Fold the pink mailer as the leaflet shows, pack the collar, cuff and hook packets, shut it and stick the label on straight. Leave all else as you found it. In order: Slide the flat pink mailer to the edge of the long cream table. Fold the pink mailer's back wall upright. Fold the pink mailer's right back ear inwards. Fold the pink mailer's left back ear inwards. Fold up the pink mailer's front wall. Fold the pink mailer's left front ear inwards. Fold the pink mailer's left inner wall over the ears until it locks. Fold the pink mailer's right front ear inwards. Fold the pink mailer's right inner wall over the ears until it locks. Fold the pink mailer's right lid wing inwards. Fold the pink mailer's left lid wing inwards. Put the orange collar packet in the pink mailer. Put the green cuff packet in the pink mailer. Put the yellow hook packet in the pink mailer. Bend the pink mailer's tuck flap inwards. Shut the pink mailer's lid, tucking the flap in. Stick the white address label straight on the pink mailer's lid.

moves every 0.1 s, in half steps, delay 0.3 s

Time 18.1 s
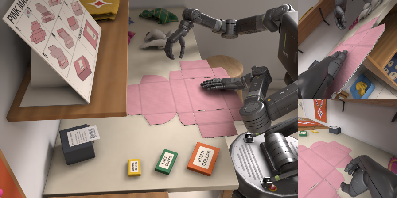C541 R529715579506588453408486462030t515524624i521569625m504569625r488570622l472572609e609713642 L580747538462592499589536473029t555396574i527357596m505346602r482355597l460378586e594704457

R485490498479488508500 L486522496498500536500t501502502
R485490498479488508500 L483520497496500539500e510528515
R485488498477488507500 L481520496496500539500t501502503e522542506
R485488498477488507500 L480518495496500539500t501502503i501502502e534554497
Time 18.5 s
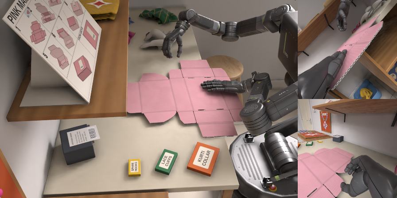C541 R525713579506580440412475459030t515524624i521569625m504569625r488570622l472572609e609716639 L578750538448586500582550473029t555395573i526355595m504346601r482355597l460378586e595707458

R483488497477490507500 L478516494496498539500e540556491
R483490497479490508500 L478514494496498539500t502502503i501502503e542554492
R484488495477488507500 L475514495496498539500e540546495
R484486488478486506500 L475512495495498536500i501503503e533538499
